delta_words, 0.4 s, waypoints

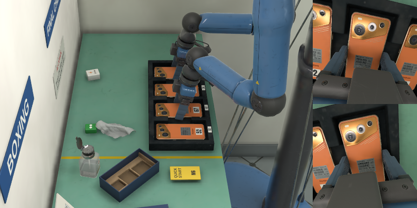R 95 1134 1562, -22 98 0, -2 0 100, 78. L 98 1134 1336, -23 97 0, -2 0 100, 78. Base. Camera 1965, 1 64 77, 100 -2 0

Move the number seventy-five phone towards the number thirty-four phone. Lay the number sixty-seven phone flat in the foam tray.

R right 1 tipleft 1 open 15 L right 0 cw 1 open 15
